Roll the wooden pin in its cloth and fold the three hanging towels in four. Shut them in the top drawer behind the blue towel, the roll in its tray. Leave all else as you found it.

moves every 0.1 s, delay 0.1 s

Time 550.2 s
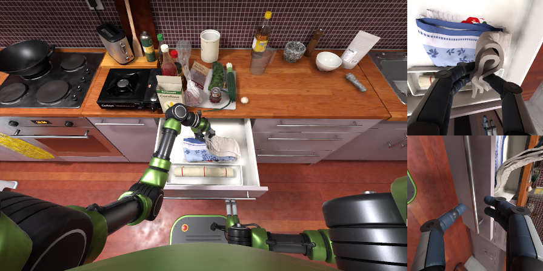C560 R528708282502564576502423564032t500475646i512524647m488524647e611638246 L505696362524597500597476497001t500514646i512496645m488495646e452652279 E500560

L484516499500500494500
L481519499500500493500
L481520499500500493500
L481520499500500493500
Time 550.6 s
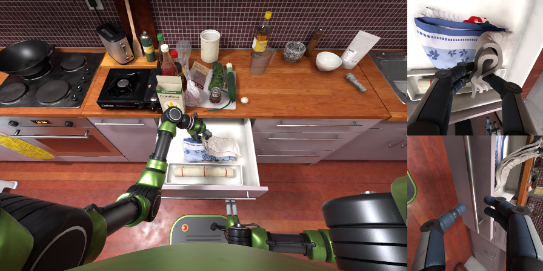C560 R528708282502564576502423564032t500475646i512524647m488524647e611638246 L500700362530595499595470497001t500514646i512496645m488495646e450653278 E500560

L481520498500499492500
L481520498500499492500
L481519498500500493500
L482518499500500494500
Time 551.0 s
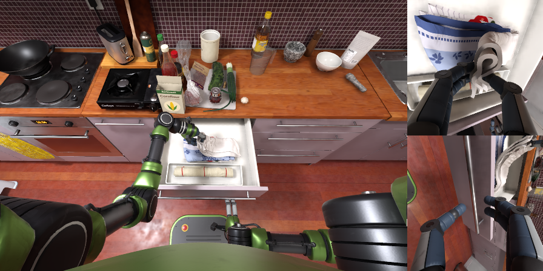C560 R529708282502564576502423564032t500475646i512524647m488524647e611638246 L494707362538592499592462498001t500514646i512497645m488495646e448653277 E500560

L483517500500500494500
L484517500500500494500
L484516500500500494500
L485516499500500494500
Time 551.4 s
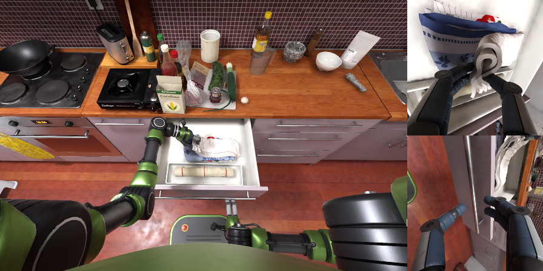C560 R529708282502564576502423564032t500475646i512524647m488524647e611638246 L489714362545589499589455498001t500514646i512497645m488495646e446653279 E500560

L484515499500500494500
L486515499500500494500
L487513499500500495500
L490510499500500496500
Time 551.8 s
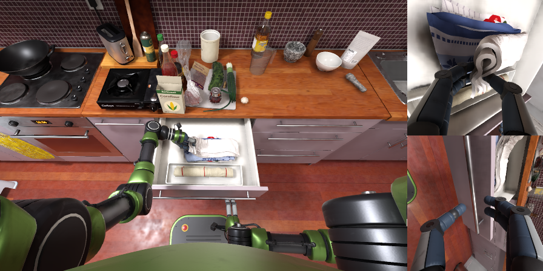C560 R529708282502564577502423564032t500475646i512524647m488524647e611638246 L484720362552586499586448498001t500514646i512497645m488495646e443651282 E500560

L493507500500500497500
L496504499
hold
hold
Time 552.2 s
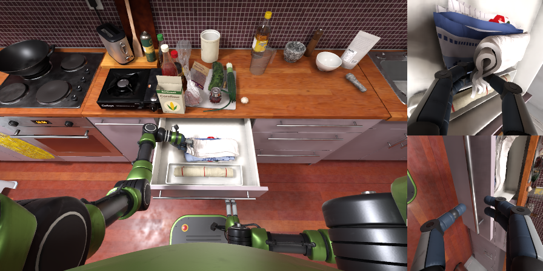C560 R529708282502564576502423564032t500475646i512524647m488524647e611638246 L482722362554584499584446497001t500514646i512497645m488495646e442651284 E500560

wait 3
Lt500471484i500518491m500519490
L499500500499500499500t500483491i500506496m500507495
Lt500501498i500488501m500490500
L497500500t500510500i500480502m500482501
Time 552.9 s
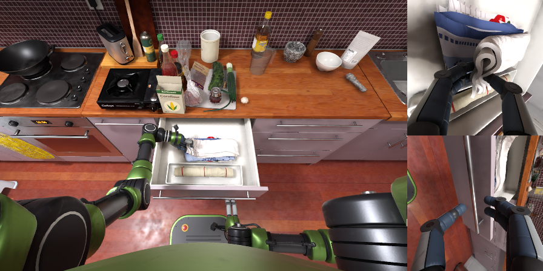C560 R529708282502564577502423564032t500475646i512524647m488524647e611638246 L481722362555584498584445498003t500514646i512495645m488493645e442651284 E500560

L495499499t500512500i500481501m500482501
L492499499t500511500i500485500m500486500
L490499499t500504500i500495500m500495500
L487498499500500501500t500500501i500500501m500500501
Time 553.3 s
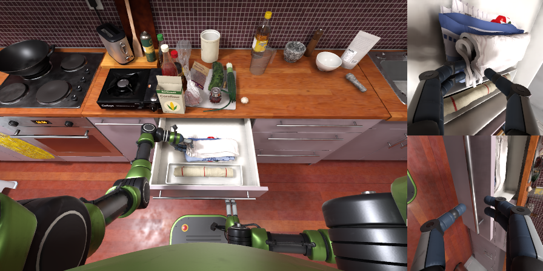C560 R529708282502564576502423564032t500475646i512524647m488524647e611638246 L480722362555583498583445498035t500526645i512474646m488475646e442650285 E500560

L485497499500500502500t500498500i500502500m500502500
L483495499500500504500t500499500i500502500
L484493499500500506500m500501500
L484489499500500508500
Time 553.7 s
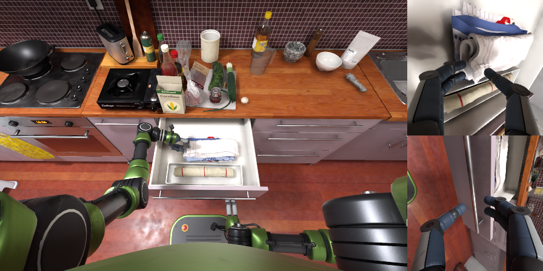C560 R529708282502564576502423564032t500475646i512524647m488524647e611638246 L475721362553585498585447498032t500525646i512476647m488476646e441650285 E500560

L486483499501500511500
L488476499500500513500
L492467499500500514500
L494462500500500514500
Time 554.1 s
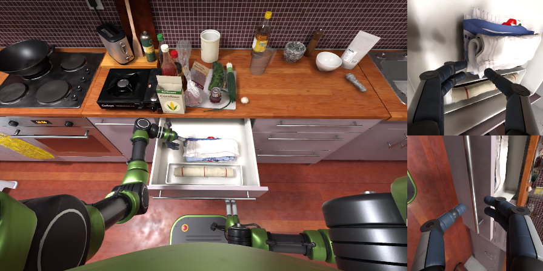C560 R529708282502564576502423564032t500475646i512524647m488524647e611638246 L470716362542591499591458498032t500525646i512476647m488476647e441652281 E500560

L497470499500500510500
hold
hold
hold
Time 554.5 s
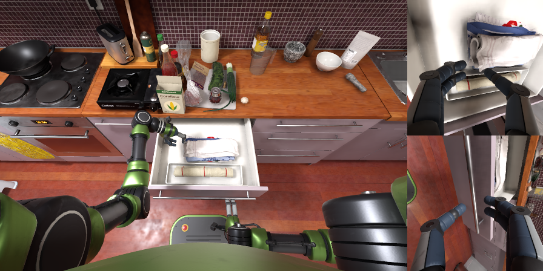C560 R529708282502564577502423564032t500475646i512524647m488524647e611638246 L468707363531595499595469498032t500525646i512476647m488476647e442653278 E500560

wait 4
L501499500
hold
hold
hold
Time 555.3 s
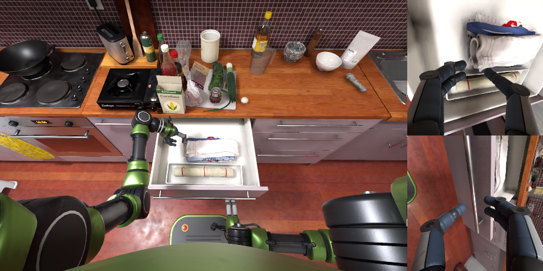C560 R529708282502564576502423564032t500475646i512524647m488524647e611638246 L469707363531595499595469498032t500525646i512476647m488476647e442653278 E500560

R500500499 L498498498501501504500t500504500i500496500m500496500
R500501500501500500500 L496496497501503507500t500512500i500487500m500487500
R500502500502500500500 L494493496502505512500t500520500i500480500m500480500
R499503501503500500500 L493491495502506516500t500519500i500480500m500480500
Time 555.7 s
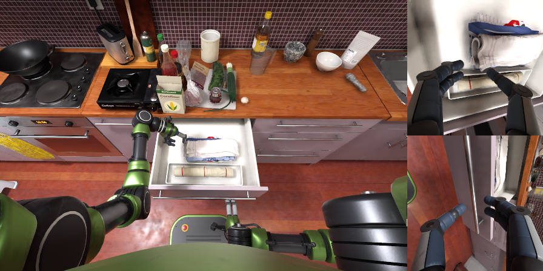C560 R529709282502564577502423564032t500475646i512524647m488524647e611638246 L468706362527596499596473496047t500533646i512468647m488468647e443653278 E500560

R499504501504500500500 L492490495503507519500i500487500
R499504501504500500500 L491489494503508520500
R499504501504500500500 L490489494503508521500
R499504501503500500500 L491490494503508521500
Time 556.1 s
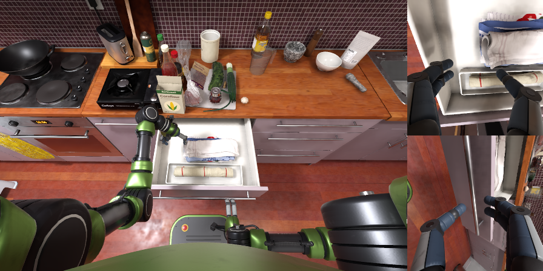C560 R528710283502561579502420561032t500475646i512524647m488524647e611639248 L465703361505600501599495487079t500548646i512453647m488452647e444653277 E500560

R499504501503500500500 L491490494503508520500
R500504501503500499500 L491490493503508520500
R500503502503500499500 L491491493504510518500
R499503502 L492492492506512517500
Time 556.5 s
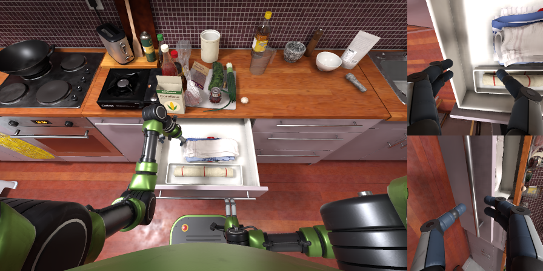C560 R528711284502558582502418558032t500475646i512524647m488524647e610640250 L461700359482598506596519478079t500549646i512452647m488452647e447654275 E500560

R499503502502500500500 L492492492507513516500
R499503502502500500500 L492492491508514515500
R500503502503500500500 L492493491508514515500
R500503503 L492493491508514515500
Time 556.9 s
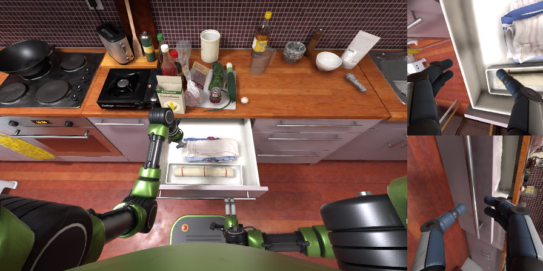C560 R528712285503556583501417556032t500475646i512524647m488524647e609640250 L458697357466592518586538466079t500549646i512452647m488452647e448655270 E500560

R499503503502500500500 L492493491508514515500
R499503503502500500500 L492493491508514515500
R499503503 L492493490507514515500
R500503503502500500500 L492493490507514515500
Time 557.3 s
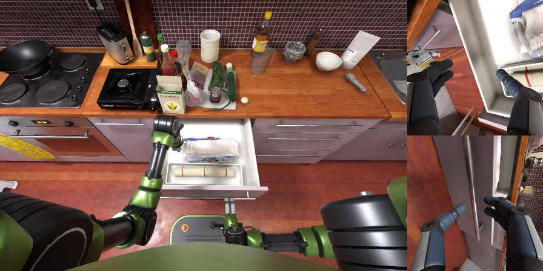C560 R528714286503554584501416554032t500475646i512524647m488524647e608640250 L455695355455583533571556457079t500549646i512452647m488452647e448656263 E500560

R500503503502500500500 L492492490508514515500
R500503503502500500500 L492493490508514514500
R500503503 L492492490509515512500
R500502503 L491491490509517509500
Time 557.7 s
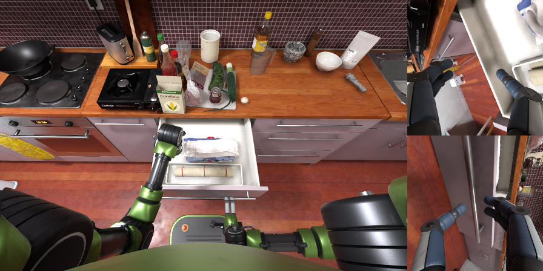C560 R528715288503552585501415552032t500475646i512524647m488524647e608641249 L452692352449571548553570453079t500549646i512452647m488452647e446657254 E500560

R500502503 L491490490510519507500
R499502503 L491490490510519506500
R499502504 L492489490510519506500
R499502504 L492489490510519505500
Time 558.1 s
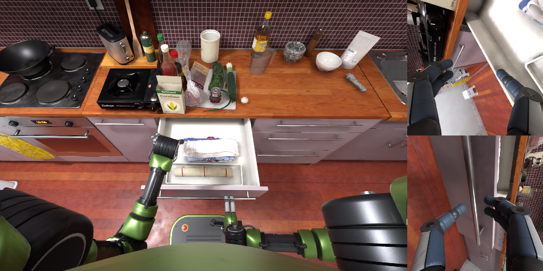C560 R528716289503552585502414552032t500475646i512524647m488524647e608641247 L450689350456561566536579451079t500549646i512452647m488452647e442656242 E500560

R500503504 L492489490510519505500
R500503504 L492489490509519506500
R500503504 L492489491510519506500
R500502504 L492489491509518506500
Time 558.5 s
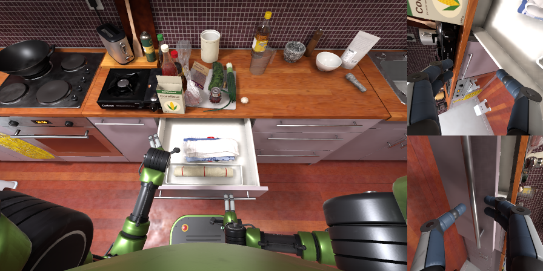C560 R528717291503552586501414552032t500475646i512524647m488524647e607641244 L448685347469550581521586454079t500549646i512452647m488452647e439654229 E500560

R500502503 L493491492508516505500
L494492494506512504500
R500501501 L496495496504508502500
hold
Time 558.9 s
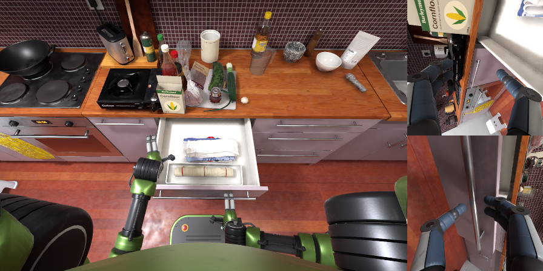C560 R529717292503552586501414552032t500475646i512524647m488524647e606641242 L446682345482542589508591459079t500549646i512452647m488452647e439651219 E500560

L499499499501501500500
L500500500
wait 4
R500500500
hold
hold
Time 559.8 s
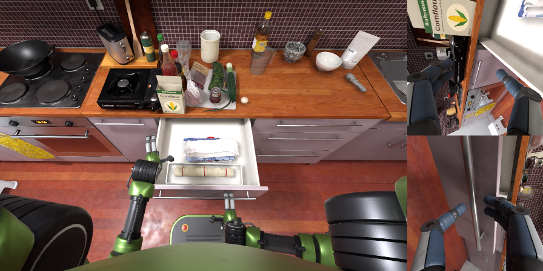C560 R529717292503552586501414552032t500475646i512524647m488524647e606641242 L445682345483540590507591460079t500549646i512452647m488452647e439651217 E500560

Rt500505500i500495500m500496500
Rm500495500
Rt500505500i500495500m500495500
Rt500505500i500495500m500495500
Rt500505500i500495500m500495500
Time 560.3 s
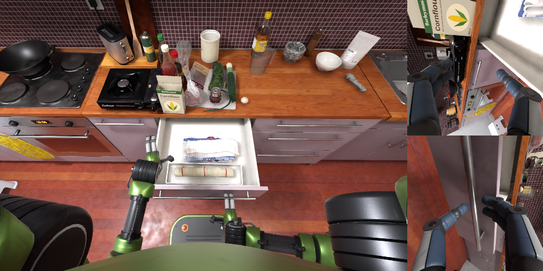C560 R529717292503552586501414552023t500479646i512520647m488520647e606641242 L445682345483540590507591460079t500549646i512452647m488452647e439651217 E500560

Rt500505500i500495500m500495500
Rt500505500i500495500m500495500
Rt500501500i500495500m500495500
Ri500494500m500495500
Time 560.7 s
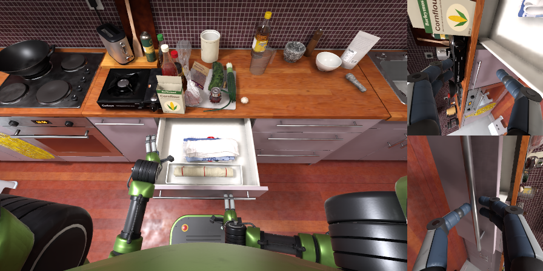C560 R529717292503552585501414552013t500484646i512514647m488514647e606641242 L445682345483540590507591460079t500549646i512452647m488452647e439651217 E500560

Ri500494500m500495500
Rt500502499i500499499m500499499
Rt500511496i500494497m500494497
R500500500t500519491i500487493m500488494
Rt500524488i500482492m500483492
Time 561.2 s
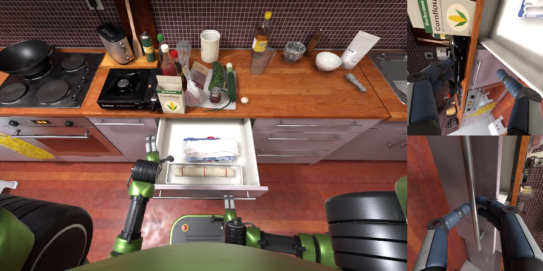C560 R529717292503552586501414552009t500485646i512510647m488510646e606641241 L445682345483540590507591460079t500549646i512452647m488452647e439651217 E500560

Ri500483492m500483492
Rt500522489
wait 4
R500498499
hold
hold
hold
R500498500
R500498502
R500498505
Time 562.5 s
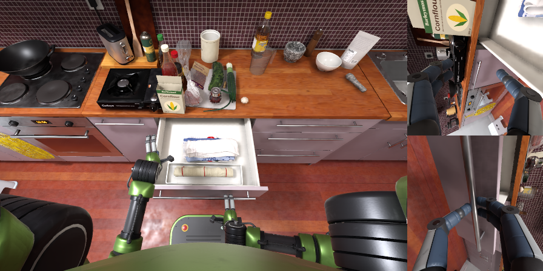C560 R529718292503552585501415552006t500486645i512509646m488509646e606641241 L445682345483540590507591460079t500549646i512452647m488452647e439651217 E500560

R500498508
R500498512
R500498515
R500498518
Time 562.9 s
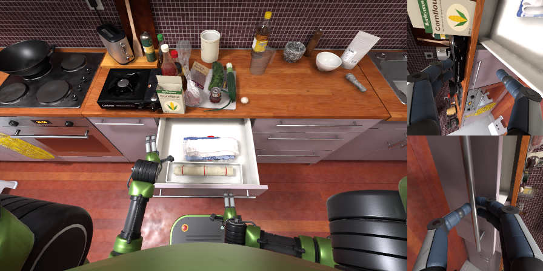C560 R529717295503552585501415552006t500486645i512508646m488509646e605642237 L445682345483540590507591460079t500549646i512452647m488452647e439651217 E500560

R500498521
R500498524
R500498526
R500498528
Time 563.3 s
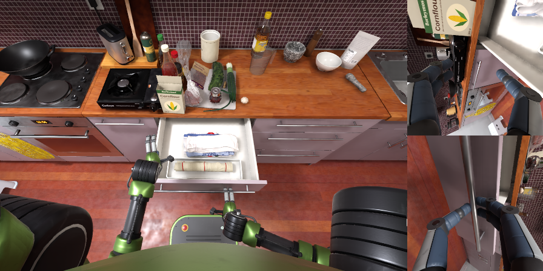C560 R529717301503552585501415552006t500485645i512508646m488509646e600643228 L445682345483540590507591460079t500549646i512452647m488452647e439651217 E500560

R499498530
R499498531
R500498531
R500498531
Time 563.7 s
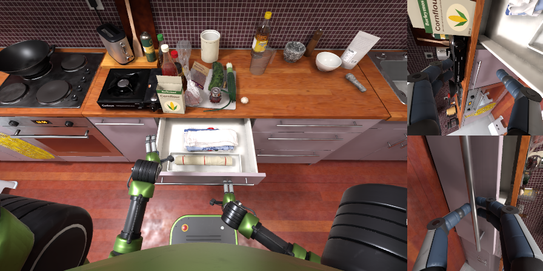C560 R529718310503552585501415552006t500486645i512508646m488509646e591645221 L445682345483540590507591460079t500549646i512452647m488452647e439651217 E500560

R500498531
R499498531
R500498531
R500497531
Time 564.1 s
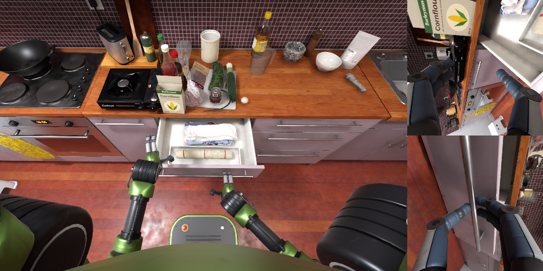C560 R529718320503552585501415552006t500486645i512508646m488509646e581648219 L445682345483540590507591460079t500549646i512452647m488452647e439651217 E500560

R499498531
R499498531
R499497531
R499497531
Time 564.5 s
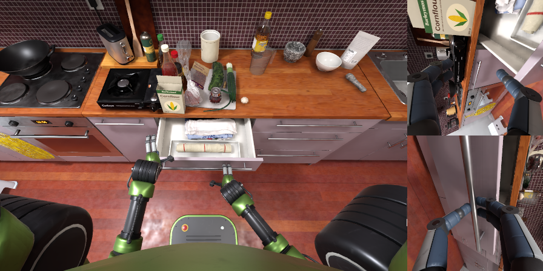C560 R530718330503552585501415552006t500486645i512508646m488509646e573651222 L445682345483540590507591460079t500549646i512452647m488452647e439651217 E500560

R499497531
R499497531
R499497531
R499497531
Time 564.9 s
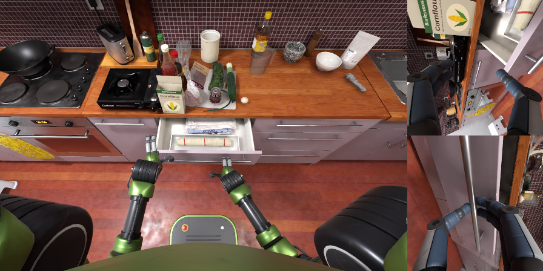C560 R530718340503552585501415552006t500485645i512508646m488509646e567654227 L445682345483540590507591460079t500549646i512452647m488452647e439651217 E500560

R499497531
R499497531
R499497531
R499497531
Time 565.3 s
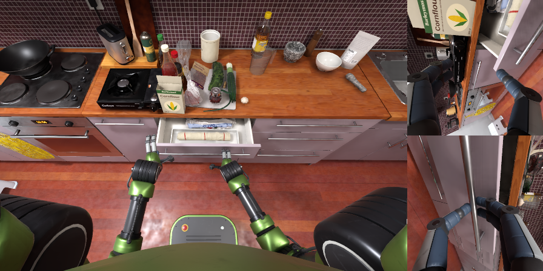C560 R530718350503552585501415552006t500485645i512508646m488509646e562655234 L445682345483540590507591460079t500549646i512452647m488452647e439651217 E500560

R499497531
R499497531
R499497531
R499497530
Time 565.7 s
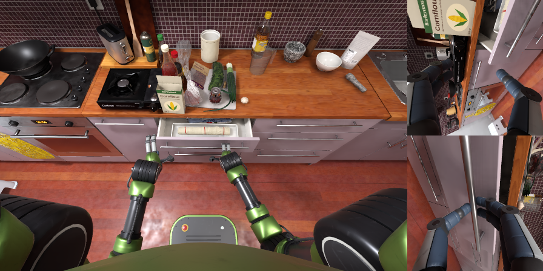C560 R530718360503552585501415552006t500485645i512508646m488509646e558657242 L445682345483541590507591460079t500549646i512452647m488452647e439651217 E500560

R499497528
R499497525
R499497523
R499497520
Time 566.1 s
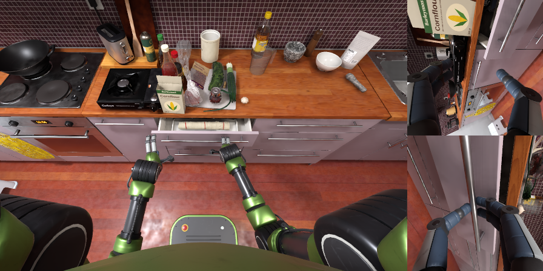C560 R530718369503552585501415552006t500485645i512508646m488509646e555657250 L445682345483541590507591460079t500549646i512452647m488452647e439651217 E500560

R499497517
R499497514
R499497511
R499497508
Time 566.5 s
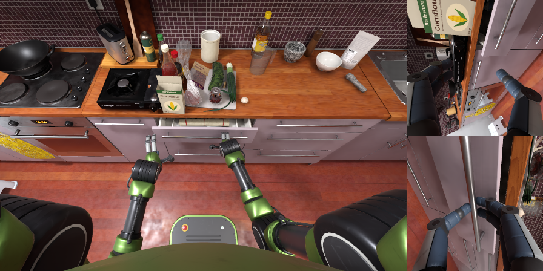C560 R531718375503552585501415552006t500485645i512508646m488509646e553657256 L445682345483541590507591460079t500549646i512452647m488452647e439651217 E500560

R499497506
hold
hold
hold
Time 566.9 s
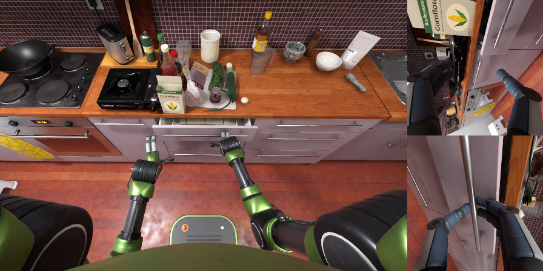C560 R531718378503552585501415552006t500485645i512508646m488509646e553656258 L445682345483541590507591460079t500549646i512452647m488452647e439650217 E500560

hold
R499497501
R499497502
R499497504
R499497506
R499496507
